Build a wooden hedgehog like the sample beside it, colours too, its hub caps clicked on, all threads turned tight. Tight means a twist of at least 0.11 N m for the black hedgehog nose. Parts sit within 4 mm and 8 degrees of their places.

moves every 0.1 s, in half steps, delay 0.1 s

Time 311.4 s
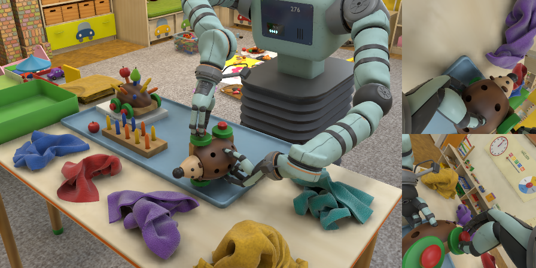C528 R501608457492600501461498408018t512524604i520554605m505555605e498546549 L515628452420481557516402489034t514493604i514431605m506462553e608599476

hold
hold
R501502504
hold
hold
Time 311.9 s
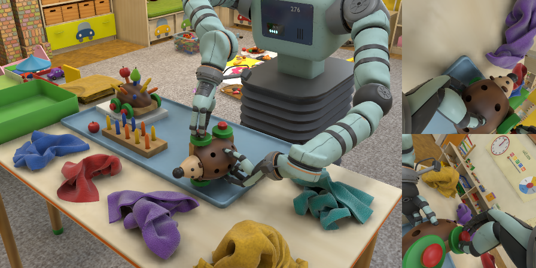C528 R501608457491600502461498408017t512524604i521554605m505555605e499547549 L515628452420481557516402489034t514493604i514431605m506462553e608599476

Rt501507498i499497499m500496498
Rt500502500i500499500m500499500
Rt500499500i500501500m500501500
Rt500499500i500501500m500501500
Rt500498500i500502500m500502500
Rt500498500i500503500m500502500
Rt500494500i500507500m500505500
Rt501494500i500507500m500506500
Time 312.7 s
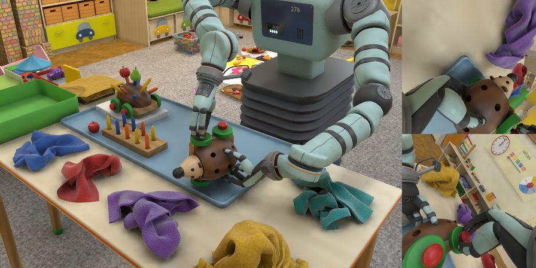C528 R501608457491600502461498408023t512521604i521557605m505558605e499547549 L515628452420481557516402489034t514493604i514431605m506462553e608599476

hold
hold
Ri499501500
hold
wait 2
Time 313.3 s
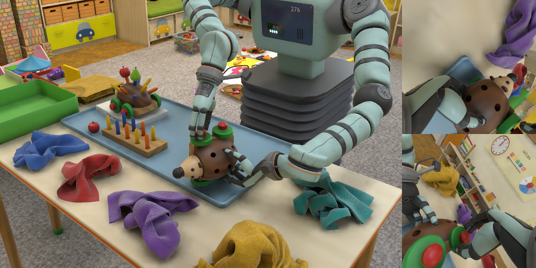C528 R501608457491600502461498408035t512516604i520563605m505563605e499547549 L515628452420481557516402489034t514493604i514431605m506462553e608599476

R501498504
R501486504
R501474504
R501468504
R501468504
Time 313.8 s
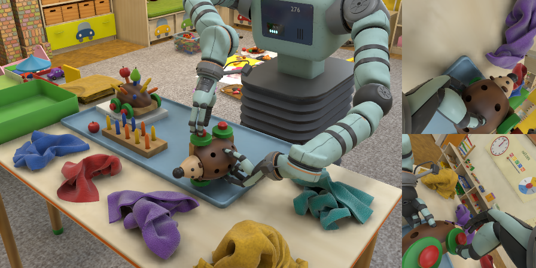C528 R501605457491600502461498408035t512516604i520563605m505563605e499545549 L515628452420481557516402489034t514493604i514431605m506462553e608599476

R499480504
hold
hold
hold
Rt504501501i501503500m500501500
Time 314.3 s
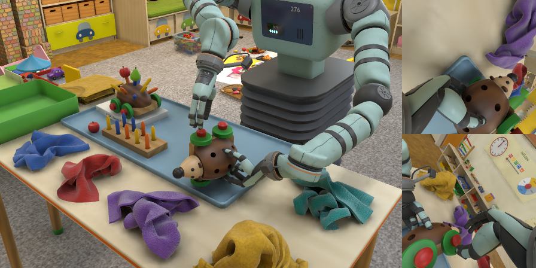C528 R501601457491600502461498408035t512516604i520563605m505563605e499543550 L515628452420481557516402489034t514493604i514431605m506462553e608599476

Rt524513499i501516499m500511502
Rt541531488i502534493m500532501
Rt540547474i502549480m499550491
Rt518555463i501540478m498547484
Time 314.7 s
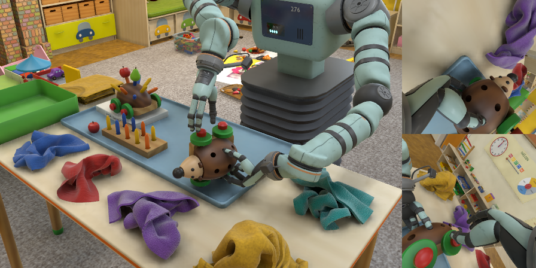C528 R501601457491600502461498408040t545533600i521587603m506584608e499543550 L515628452420481557516402489034t514493604i514431605m506462553e608599476

Rt495546466m498533480
Rt487528480i500508492m499516487
Rt494509493i499500501m500506495
Rt496496504i495481516m499484511
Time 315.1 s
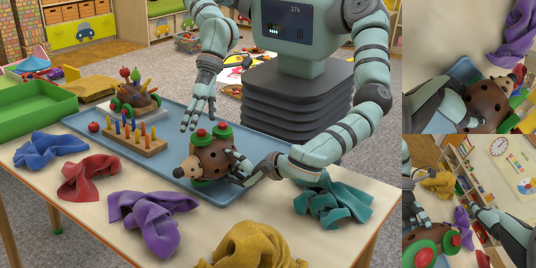C528 R501601457491600502461498408025t551585563i522619583m504626588e499543550 L515628452420481557516402489034t514493604i514431605m506462553e608599476

Rt494483510i491454525m499443516
Rt485471510i494433519m501417490
Rt476463502i498441507m502432465
Rt477468496i500464498m503466463
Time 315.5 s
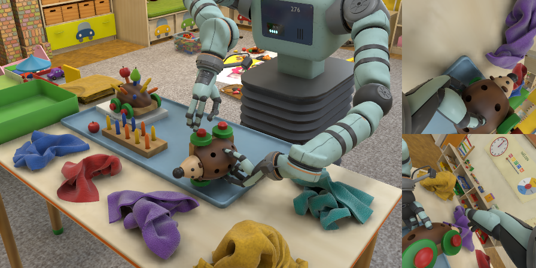C528 R501601457491600502461498408000t540566574i514565608m502555596e499543550 L515628452420481557516402489034t514493604i514431605m506462553e608599476

Rt483478496
Rt491490498i500495498m500498494
Rt496497498m500499495
R502500506494500500500t499499499i500499500
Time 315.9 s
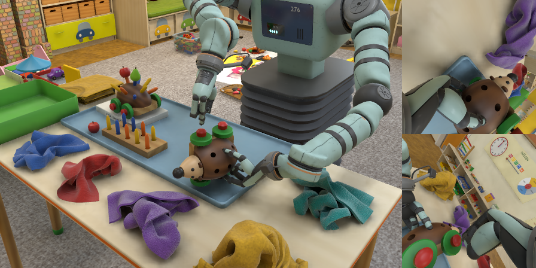C528 R501601457491600502461498408000t520539570i514541605m505537566e499543550 L515628452420481557516402489034t514493604i514431605m506462553e608599476

R500500508484500500500t498498498i500500501
R499504511471500501500
R500506515459498500500
R502510516460496498500
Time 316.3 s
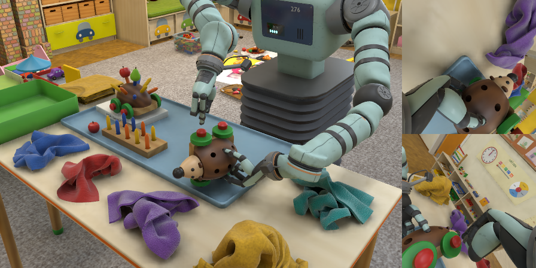C528 R501601457490598486461483410000t518537568i515540605m505536563e495540552 L515628452420481557516402488034t514493604i514431605m506462553e608599476

R504512514468498498500
R502510508479498499500e484510508
hold
hold
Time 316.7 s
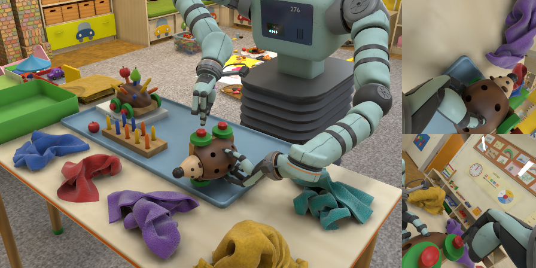C528 R502603458492594466463465414000t518537568i515539604m505536563e488540557 L515628452420481557516402489034t514493604i514431605m506462553e608599476

hold
R499500504
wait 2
R498508501498502501500 Lt500472495i501524497
R498516499
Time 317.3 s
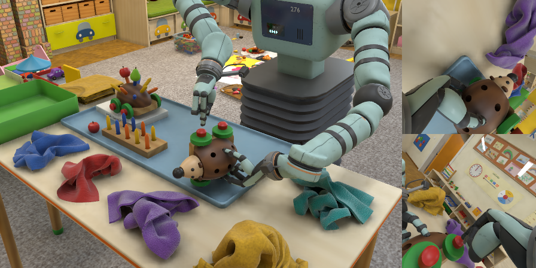C528 R502603458492594466463465414000t518537568i515539604m505536563e488540557 L515628452420481557516402489034t514493604i514431605m506462553e608599476

R498516501
R499512504 Lt499473495i502523497
R499510504
R501514504 Lt499474495
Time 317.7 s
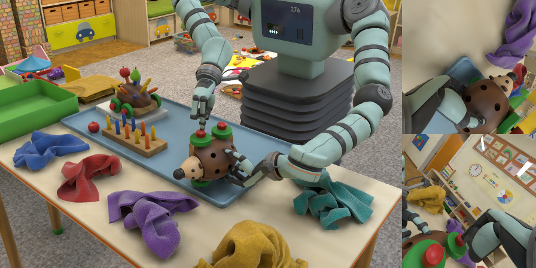C528 R501606458491593465462464415000t518537568i515539604m505536563e488542556 L515628452420481557516402489034t514493604i513430605m506462553e608599476

R501520504i499502501
R499526502
R499528502
R499530502
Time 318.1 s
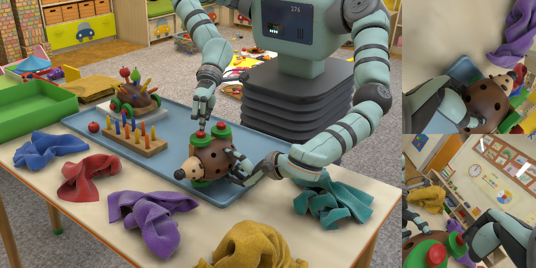C528 R501606458491593464462463415000t518537568i514542605m505536563e488544556 L515628452420481557516402489034t514493604i513430605m506462553e607599476

L498502499
Ri500497499
Ri501495499
R496528501i501494498
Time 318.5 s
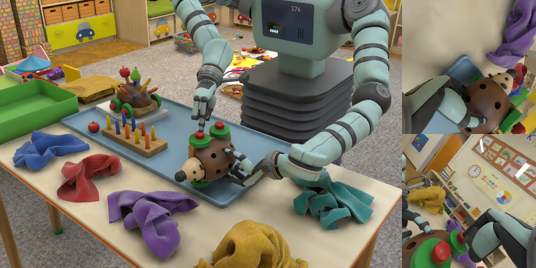C528 R502606458491593463462463415000t518537568i513547607m505536563e488544556 L515628453420481557516402489034t515493604i513430605m506462553e607599477

Ri501492498
Ri501490497 Lt496474496
hold
R496530501i502489497
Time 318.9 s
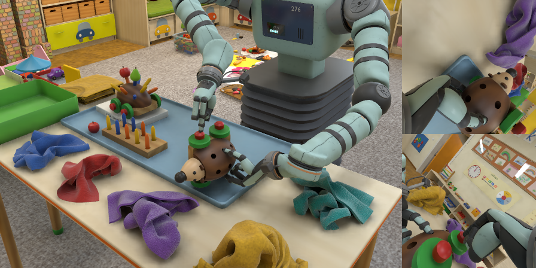C528 R502606458490593463462462415000t518537568i513547607m505536563e488544556 L515628453420481557516402489034t515493604i512431605m506462553e607599477

R496532501i502489497 Lt496473495i503522498
Ri502488496
R499534502i502488496
Ri502487495
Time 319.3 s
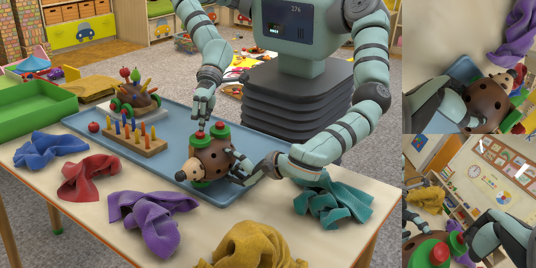C528 R501606458490592463462462415000t518537568i514544606m505536563e488545556 L515628453420481557516402489034t515493605i513430605m506462553e607599477

Ri502487495
L498502499499500502500t496474495i502524497
hold
R499534502
R499528502
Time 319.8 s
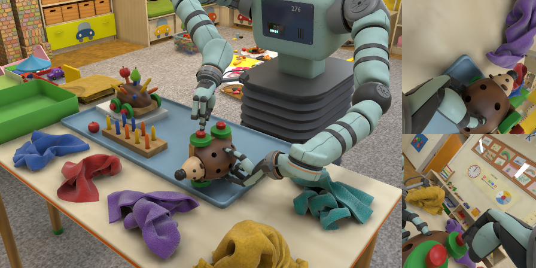C528 R501606458490592463462462415000t518537568i514540605m505536563e488545556 L515628453420481557516402489034t513493604i513430605m506462553e607599477

R499520502
R499512502
R501502502
R501494504 L500500500
